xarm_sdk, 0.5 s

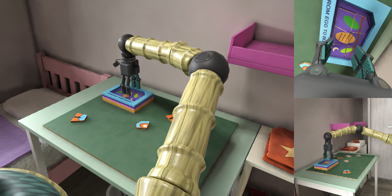R 930 -191 93, 5 -5 -100, 79 -61 7, 64. Camera -114 -228 619, 87 -4 -49, -3 -100 2
arm.set_servo_cartesian([930.4, -191.2, 93.3, 176.0, 0.6, 52.4])
arm.set_gripper_position(487)

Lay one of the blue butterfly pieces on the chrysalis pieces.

arm.set_servo_cartesian([915.7, -165.1, 96.9, 180.4, 0.0, 49.1])
